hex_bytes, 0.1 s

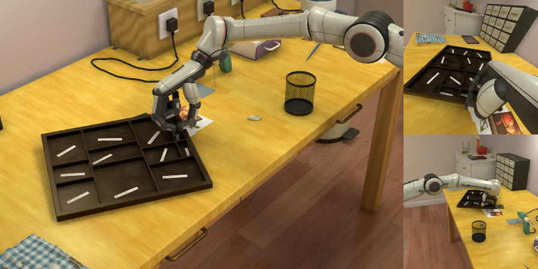R -82 916 1348, 3 91 -40, -99 -4 -16, 0, tips 24 55 155, 26 78 157, 10 64 89, -14 61 80, -32 59 72. Camera 952, -1 57 82, 100 1 0

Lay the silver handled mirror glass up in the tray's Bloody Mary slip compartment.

800800800800800800ECF8007D58007F882B7FF7FA7EC83C8017F68218047F881A
